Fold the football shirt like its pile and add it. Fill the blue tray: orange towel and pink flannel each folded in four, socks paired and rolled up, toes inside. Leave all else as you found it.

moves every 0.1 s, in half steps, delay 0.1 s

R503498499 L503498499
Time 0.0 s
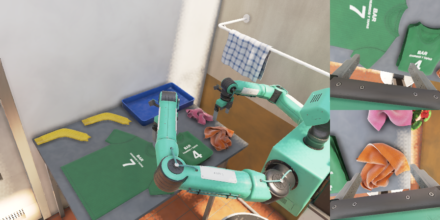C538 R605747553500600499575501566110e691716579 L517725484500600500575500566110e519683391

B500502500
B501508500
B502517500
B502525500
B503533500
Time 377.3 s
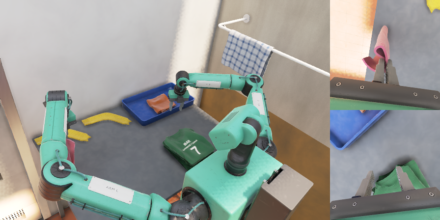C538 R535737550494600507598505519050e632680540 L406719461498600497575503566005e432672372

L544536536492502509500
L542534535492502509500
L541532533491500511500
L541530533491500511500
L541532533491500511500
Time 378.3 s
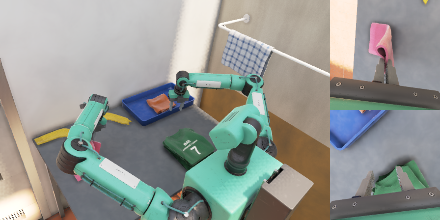C538 R535737550494600507598505519050e632680540 L429739481478596481572529563005e438673397

L538536531491500511500
L539536529491502511500
L539536529491502511500
L538536531490500513500
L538536531489500512500
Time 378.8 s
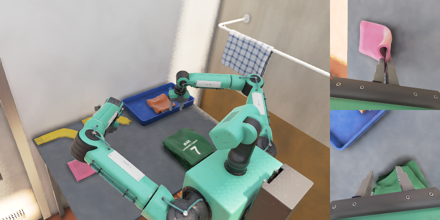C538 R535737550494600507598505519050e632680540 L439750490468591473569542560005e445677412

L538536531490500510500
L538534531491500511500
L537534528490500513500
L537534528490500513500
L538534531491500511500
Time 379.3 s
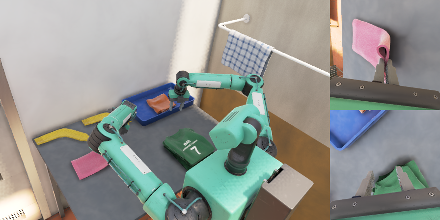C538 R535737550494600507598505519050e632680540 L449760499459584464563555555005e456684429

L538534531491502511500
L538534531491502511500
L535530527492500509500
L530524524493500508500
L522518517496500507500
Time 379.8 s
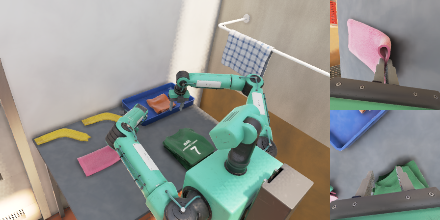C538 R535738550494600507598505519050e632680540 L459770508451576457557565550005e470694444

L517512510497500505500
L510504503
L503500499
hold
hold
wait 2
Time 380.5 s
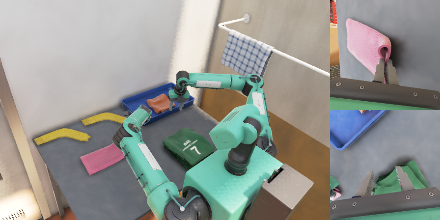C538 R535737550494600507598505519050e632680540 L462772510449574456556567549005e476698448

L498498496499500502500
hold
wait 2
L500498496500500500510
hold
L499498497
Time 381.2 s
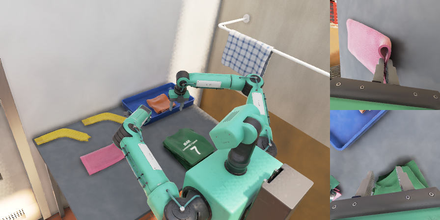C538 R535737550494600507598505519050e632680540 L462772510449573455555568548015e476698448

hold
hold
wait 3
L508488502
L516478509
L516474512
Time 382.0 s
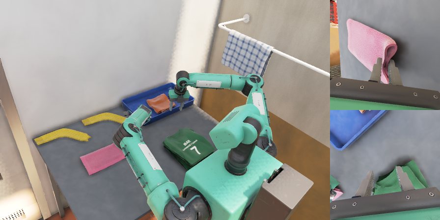C538 R535738550494600507598505519050e632680540 L463771511449573455555568548015e477698449

L515476511
L509484505
hold
hold
hold
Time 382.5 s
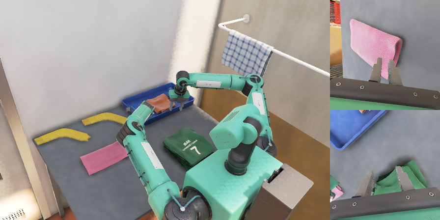C538 R535737550494600507598505519050e632680540 L466767513449573455555568548015e479697450

R499498497500500500474 L496486491506496497509e491484492
L489472482514490496500
R499496495 L483458474519484495500
L479454468522482494500
R497498494 L478456467525480493500
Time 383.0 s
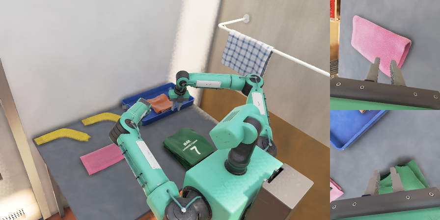C538 R535737550494600507598505519024e631680540 L462760509456580461552559562024e470687442

R497498494 L479466465525480493500
R495498493500504500500 L479476465525478493500
R493498492499510502500 L476486466524476495500
R492498491500514504500 L476492466522476494500
R491498488500514504500 L477494464522478494500
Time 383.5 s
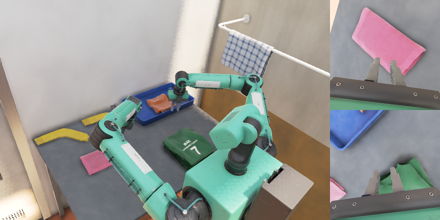C538 R533737549493600506599506515024e630680540 L456754501466590471541542581024e457680430

R487498486498514503500 L477494464522478494500
R484500484498514503500 L475494463521476496500
R482500483500514504500 L473494462521476496500
R481500480500514504500 L475494463522476494500
R480498479499514502500 L477496464522476494500
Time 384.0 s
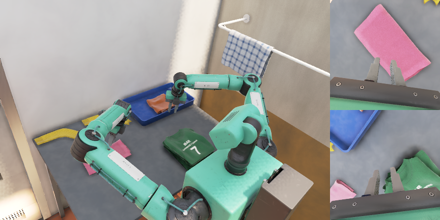C538 R529738545490599506600510501024e628680541 L450753491476596484523522595024e445678413

R478500478499514502500 L475496463522476494500
R474500476500514504500 L477498464521478496500
R474500473500516504500 L477498464521478496500e476500440
R472502472497520505500 L479498465518476492500
R468502468497522505500e464492498 L478500467517474491500
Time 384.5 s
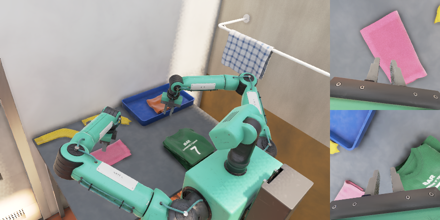C538 R522738539488599507598513486024e623679541 L443752482482598499501501600024e436677394

R457506459494524506500e454490497 L476506466514472492500
R445510450494528506500 L476510461512472491500
R436516443494530506500 L476514461510474490500
R430516437496530507500 L477516464510474490500
R429522434496530507500 L479518465510472490500
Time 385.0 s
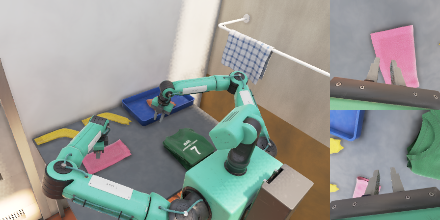C538 R508742526485599505591516461024e610677540 L436755472490599508475490596024e431681378

R428524432495528509500 L482518467510472490500
R431526435493528508500e421504480 L484518472510474490500
R437530441493528508500 L488520477512474491500
R445534448494526506500 L494520483508478493500
R451538453495522504500 L498518487506484494500
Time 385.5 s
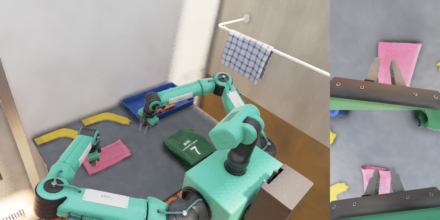C538 R489750509481598505575518437024e589678535 L431761465497599517450484585024e428686365

R455548458495518504500 L499518490506488494500
R458558460495514504500 L499520490505490496500
R464558466498512503500 L501518494504492498500
R472554472498512503500 L503516495504494498500
R480544479496510502500 L502512497504496498500
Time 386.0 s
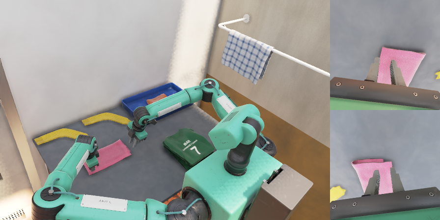C538 R476766497479598504563517425024e571687529 L430767462499598521441482579024e427691360

R486530485499506502500 L503508499503496499500
R495516493 L503504499
hold
hold
hold
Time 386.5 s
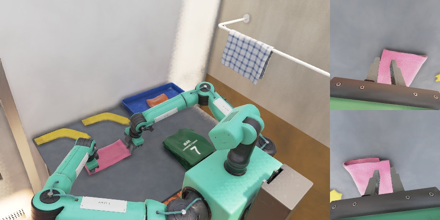C538 R474770495478598504561517423024e568690528 L430769462499597523439482577024e427692359

R503498499
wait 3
L503496502
R504498500 L505496503
hold
R503498502
hold
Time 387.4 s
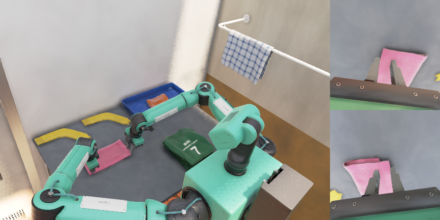C538 R474770496478598504561517423024e569690528 L430769462499597523439482577024e427692359

hold
R503500499
R502504497 L502502501
R502508497 L500506500
R502508497497502501500 L498508499
R500508496 L498508499e501496507
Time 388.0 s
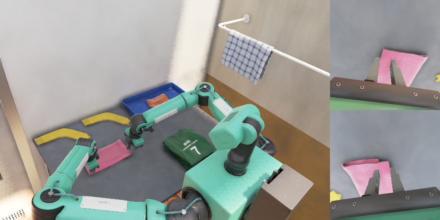C538 R474772495478598504561517423024e568691528 L430770463500597523439482577024e427692360

R502510497500500500500e493502496 L501508498e501500507
R502510497 L502506501e500504509
R501508498 L501508498
R501510498 L500506500
R503510499 L501508498
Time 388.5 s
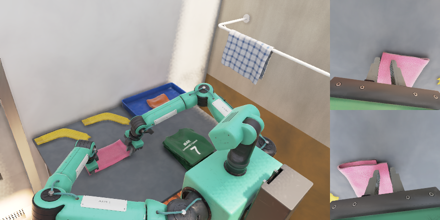C538 R473775494478598504561516422024e567692527 L429773463500597523439482577024e427692360

R503508499 L503508499
R503508499 L503508499
R501510498 L503508499
R501510498 L503510499
R503508499 L502510501
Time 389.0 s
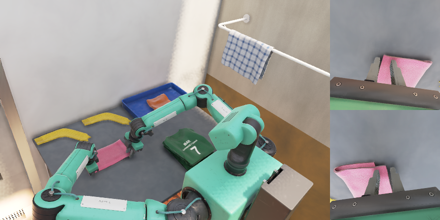C538 R473778494479598504561516422024e567693527 L429776462500597523439482577024e427693361

R503508499 L502508501
R502508501 L503504499
hold
R503498499
hold
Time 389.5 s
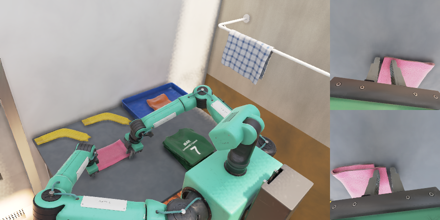C538 R473780494479598504561516422024e566695527 L429777462500597523439482577024e427694361

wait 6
R502500501 L502500501
R502502501
hold
hold
R502502501500500500476 L502500501500500500476
hold
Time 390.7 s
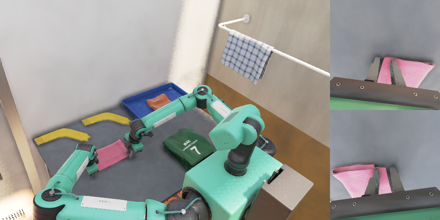C538 R473780494478598504561516422024e566695527 L429777462500597522439482577022e427694361

hold
R503500499
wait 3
R503502499
hold
L504502498
hold
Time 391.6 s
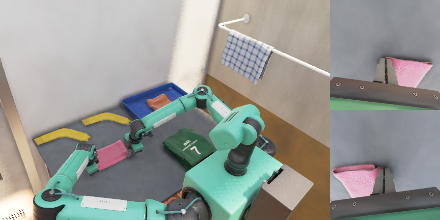C538 R473780494478598504561517422002e566695527 L429777463499597523439481577003e427694361

hold
R501488503 L499490502
R496474507 L496476507
R492462514 L493464512
R490456517 L490454517
R488452521 L487452523
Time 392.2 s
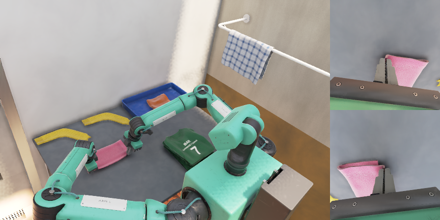C538 R472775496479598504561516422002e567692527 L428772465500597522439482577003e427692362

R484452523 L486454524
R482456527 L482456527
R481458529 L479456529
R480462530 L478462534
R478466534 L478468534e505486540
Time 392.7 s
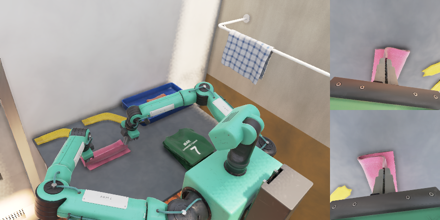C538 R466763504479598504561516422001e566689526 L422760472500597522439482578003e428689369

R476474535499500502500 L476476535501500503500
R475482536 L475482536
R474488538 L474486538
R474488538 L474488538
R476490537 L475492536
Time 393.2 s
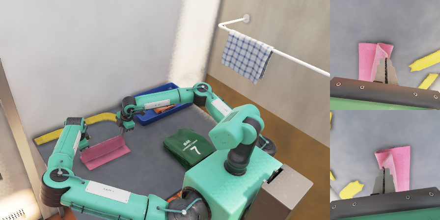C538 R458758514478598503561516422001e562690524 L415755482500597522440482578003e429688379

R479492532 L477492533
R483496525 L481494526
R489498519 L487496518
R496496511 L495498509
R502496504
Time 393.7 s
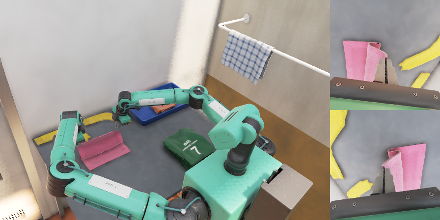C538 R453757521478598503561516422001e559692521 L410754490500597523440482578003e431689386

hold
hold
hold
R498492508502500501500 L496492507501500503500
R490486517503500502500 L490484517502500504500
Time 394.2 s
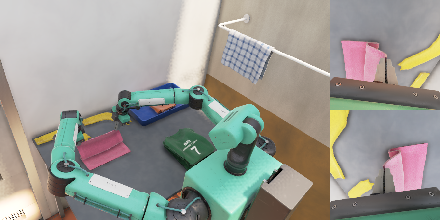C538 R453757521478598503561516422002e559692521 L409754490499597523440482577003e431689386

R483482525504500505500 L483480525504498505500
R480482530506500506500 L480482530506500506500
R478488534508500507500 L477486533508500507500
R477494535508500507500 L477492533507500508500
R477500535508500507500 L477498533507500508500
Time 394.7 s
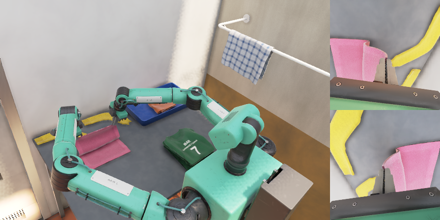C538 R448753528474596508560522423002e555692519 L404750497496596527440476576003e432689392

R478504534508500507500 L477504533508500507500
R485506526508500507500 L482506524506500506500
R493504517 L489504515504500505500
R498500508 L498498508
hold
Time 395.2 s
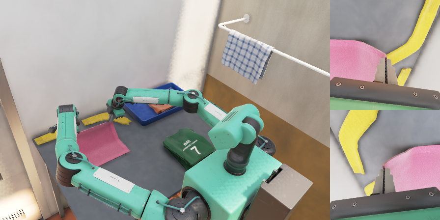C538 R442755536469594513559529425002e552695516 L398752504491594532442469575002e434692398

hold
hold
hold
R513506498503502502500 L512506495501500503500
R522514494505502503500 L521516491504500505500
R530520487505500503500 L528520488506500506500e492500482
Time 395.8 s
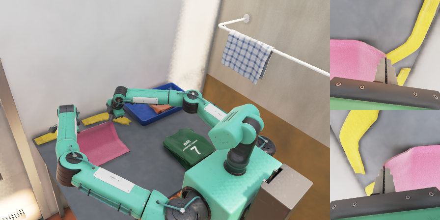C538 R442756537469594514558530425001e552695516 L399753504490594532442468575002e434692398

R534522480506500506500e532492525 L531522481506500506500e490498473
R535518474508500507500 L534516473506500506500e490496462
R532512468508500507500 L533510466508500507500
R531508462508500507500 L531508462508500507500
R532508461508500507500 L529506461509500508500
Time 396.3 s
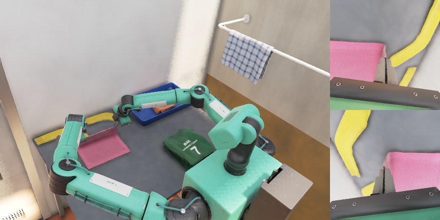C538 R450761531464591520556538427001e562691524 L406758499485591538444460572002e431690387

R531508462508500507500 L531506462509500508500
R531510462509500508500 L532508461508500507500
R530510464509500508500 L531510462508500507500
R529510466509500508500 L530510464508500507500
R530512464508500507500 L530512464509500508500e497500461
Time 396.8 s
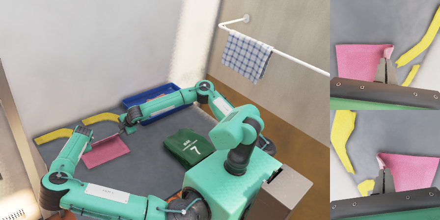C538 R458764520458586527553548430001e568686527 L414761488479586546447451569002e428689372

R530514464508500507500 L530512464508500509500
R529516466509500508500 L530516464507500508500
R528518467509500508500 L530518464508500507500
R526522466508500507500 L527522465508500507500
R525524468508500507500 L526524466508500507500
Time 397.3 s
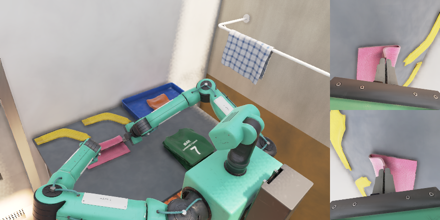C538 R465768510451581534550557435002e570685528 L422765478473581552450442564002e427691361

R522524473507500504500 L522524473508500507500
R518524480505502503500 L517524482506502506500
R511520488503500502500e490514497 L512522491
R508516493503500502500e491506495 L507518492501500503500
Re495506497 L505508496e498502503
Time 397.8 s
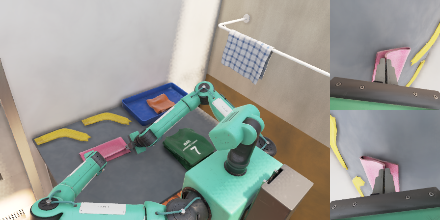C538 R470775504448577538547563438002e568689527 L426772472469576557454436561002e427697355

R504500498
hold
hold
hold
R506498494
R509500489 L504498498
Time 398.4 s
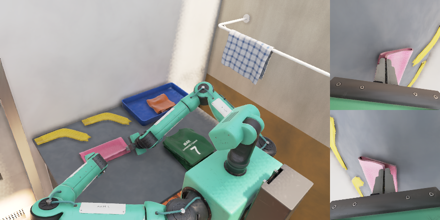C538 R470776503448576539547563438002e568689527 L426774472469576557454435561002e427697355

R511500488
R511498488 L502498497
R507498492
hold
hold
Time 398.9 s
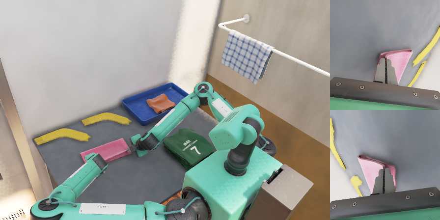C538 R472776500448576539547563438002e567689527 L427774471469576557454435561002e427698355

hold
R504498500499500502511 L503498499500500500510
hold
R503498499500500500500
hold
